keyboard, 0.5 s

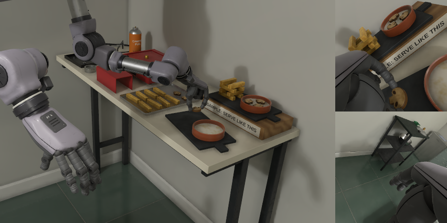R -170 434 595, 0 100 0, 92 0 -40, 96, tips 15 -12 123, 26 105 124, 5 106 125, -16 106 122, -40 102 103. L 138 580 1246, 0 100 1, -82 0 -58, 19, tips 15 -22 124, 23 -70 125, 5 -44 66, -12 -41 60, -27 -39 53. Base. Camera 652, 2 44 90, 100 -5 0

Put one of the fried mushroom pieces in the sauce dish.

L> d35 f18 s105 e27 x15
